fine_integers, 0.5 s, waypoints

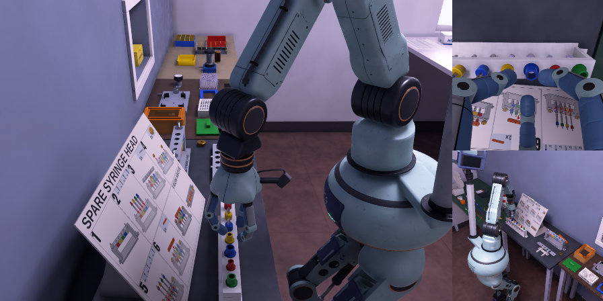R 346 242 942, 0 0 -100, 52 85 0, 29, tips 0 -23 147, 19 11 147, -19 11 147. Base. Camera 401 823 1452, -5 -87 -49, -100 5 1
34587,24187,94160,-8464,-30237,55,2908,0,-2267,14676,1948,1121,14678,-1948,1121,14678,0,0,0

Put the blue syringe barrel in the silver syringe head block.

35611,24688,90309,-8475,-30228,43,2955,0,-2275,14675,1973,1142,14690,-1975,1142,14690,-19,18,0
